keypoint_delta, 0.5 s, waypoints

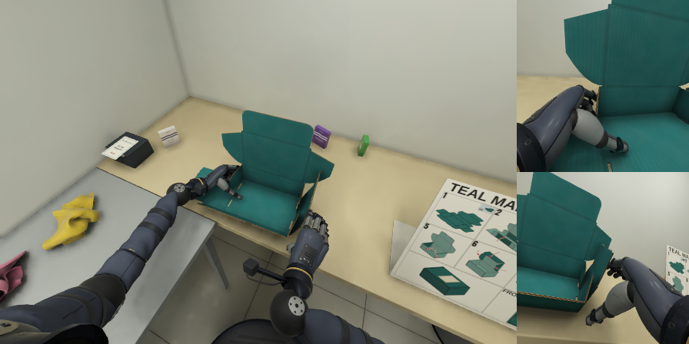R 114 553 264, 7 75 65, 54 -58 61, 96, tips 15 -7 124, 21 108 122, 4 101 126, -13 102 121, -28 100 105. L -64 616 490, 79 61 9, -21 39 -90, 66, tips 30 11 123, 16 -98 126, 6 -43 75, -10 -40 66, -21 -39 60. Base. Head 6 49. Camera 643, 0 75 66, 100 0 0

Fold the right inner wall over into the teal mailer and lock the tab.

R481490537512496507515500492t500500500i501496502m500500500l500501499 L502510498499499519496506488t467494498i502501500m500500500r500500500l500500500 B500500500 E499499
